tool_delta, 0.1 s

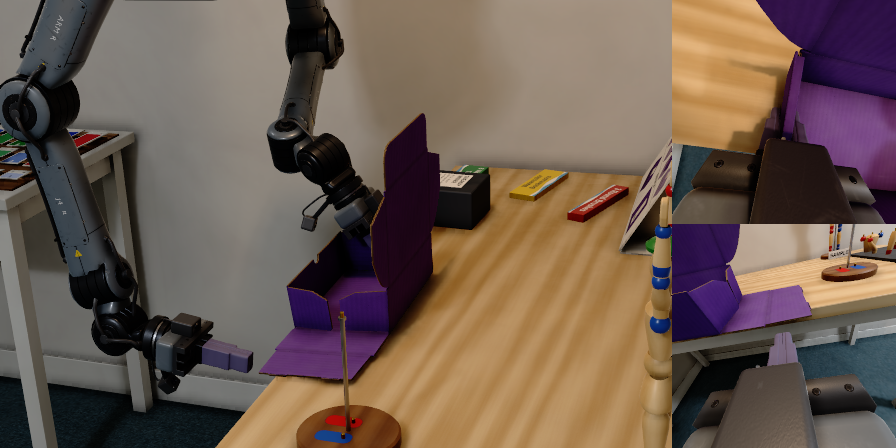R -177 740 1438, 93 14 -34, -35 0 -94, 0. L 60 701 1709, 53 82 -20, -35 0 -94, 14. Base. Camera 730, -2 35 94, 100 5 0

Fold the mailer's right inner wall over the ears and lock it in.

R497501512500500500504 L500500500500500500490
